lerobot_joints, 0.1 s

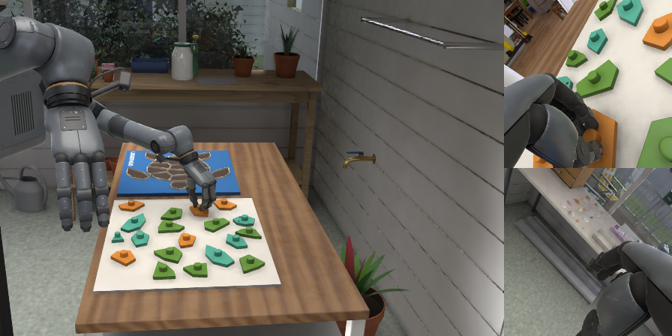R joints 93 60 -58 38 -123 85 -141, 740 -430 1230, 0 0 -100, 69 -72 0, 96, tips 17 -13 122, 29 106 123, 6 107 125, -18 107 121. L joints -17 54 -1 117 47 -52 7, 481 400 838, 0 0 -100, -98 20 0, 12, tips 17 -32 123, 25 -61 124, 6 -60 124, -13 -40 64. Torso joints 678. Base. Camera 1223 -1010 1560, -35 87 -35, 92 39 4
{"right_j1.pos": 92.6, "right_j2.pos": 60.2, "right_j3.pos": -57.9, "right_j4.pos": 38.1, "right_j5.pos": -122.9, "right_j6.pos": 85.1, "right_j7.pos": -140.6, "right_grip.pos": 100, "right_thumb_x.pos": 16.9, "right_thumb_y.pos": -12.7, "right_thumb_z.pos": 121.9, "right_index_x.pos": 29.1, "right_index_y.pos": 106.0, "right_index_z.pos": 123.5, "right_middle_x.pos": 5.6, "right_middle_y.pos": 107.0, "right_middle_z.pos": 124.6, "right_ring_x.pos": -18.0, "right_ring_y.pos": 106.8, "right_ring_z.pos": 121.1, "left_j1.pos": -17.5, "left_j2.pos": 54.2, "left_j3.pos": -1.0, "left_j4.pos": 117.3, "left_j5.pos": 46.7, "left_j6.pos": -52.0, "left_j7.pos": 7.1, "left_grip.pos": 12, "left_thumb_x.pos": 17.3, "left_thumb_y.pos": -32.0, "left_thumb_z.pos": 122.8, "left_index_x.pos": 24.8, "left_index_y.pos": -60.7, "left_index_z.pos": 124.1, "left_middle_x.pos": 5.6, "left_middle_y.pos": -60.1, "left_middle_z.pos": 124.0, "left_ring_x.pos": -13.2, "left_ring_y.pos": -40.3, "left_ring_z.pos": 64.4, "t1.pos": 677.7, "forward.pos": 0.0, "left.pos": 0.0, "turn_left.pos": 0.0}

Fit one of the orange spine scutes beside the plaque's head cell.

{"right_j1.pos": 92.6, "right_j2.pos": 60.2, "right_j3.pos": -57.9, "right_j4.pos": 38.0, "right_j5.pos": -122.9, "right_j6.pos": 85.1, "right_j7.pos": -140.6, "right_grip.pos": 100, "right_thumb_x.pos": 16.8, "right_thumb_y.pos": -12.7, "right_thumb_z.pos": 121.9, "right_index_x.pos": 29.1, "right_index_y.pos": 105.9, "right_index_z.pos": 123.5, "right_middle_x.pos": 5.6, "right_middle_y.pos": 107.0, "right_middle_z.pos": 124.6, "right_ring_x.pos": -18.0, "right_ring_y.pos": 106.8, "right_ring_z.pos": 121.1, "left_j1.pos": -18.0, "left_j2.pos": 55.4, "left_j3.pos": 1.0, "left_j4.pos": 119.3, "left_j5.pos": 48.2, "left_j6.pos": -53.7, "left_j7.pos": 7.8, "left_grip.pos": 0, "left_thumb_x.pos": 19.1, "left_thumb_y.pos": -48.1, "left_thumb_z.pos": 116.9, "left_index_x.pos": 23.7, "left_index_y.pos": -51.2, "left_index_z.pos": 121.2, "left_middle_x.pos": 5.6, "left_middle_y.pos": -53.1, "left_middle_z.pos": 121.3, "left_ring_x.pos": -13.2, "left_ring_y.pos": -40.4, "left_ring_z.pos": 61.5, "t1.pos": 677.8, "forward.pos": 0.0, "left.pos": 0.0, "turn_left.pos": 0.0}
